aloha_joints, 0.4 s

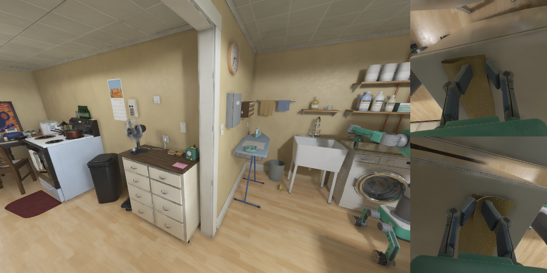R joints 118 2 6 69 -12 -53 100, 625 -285 874, -5 -7 -100, -100 2 5, 13. L joints 95 25 72 65 -77 -79 -53, 636 235 874, -5 0 -100, 100 -2 -5, 23. Torso joints 291. Base. Camera -1782 1245 1519, 86 43 -28, 45 -89 0
[1.655, 0.434, 1.256, 1.135, -1.350, -1.385, -0.925, 0.20, 2.065, 0.028, 0.099, 1.206, -0.214, -0.919, 1.744, 0.11, 0.291, 0.000, 0.000, 0.000]

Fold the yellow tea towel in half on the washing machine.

[1.704, 0.445, 1.255, 1.158, -1.330, -1.409, -0.916, 0.24, 2.120, 0.028, 0.097, 1.225, -0.207, -0.944, 1.739, 0.25, 0.291, 0.000, 0.000, 0.000]
